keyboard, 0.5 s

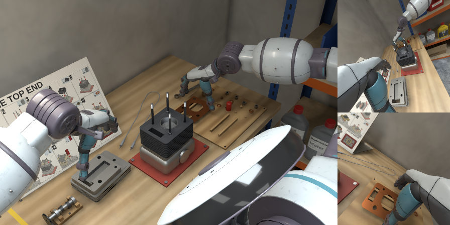R 97 907 1153, -1 100 1, -76 -2 65, 113, tips 22 -9 153, 30 124 154, 6 125 154. L -196 738 716, -1 100 0, -28 0 -96, 119, tips 21 31 142, 30 -147 143, 6 -148 143. Base. Camera 1786, -1 65 76, 100 1 0

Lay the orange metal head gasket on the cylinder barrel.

R> a9 f27 s11
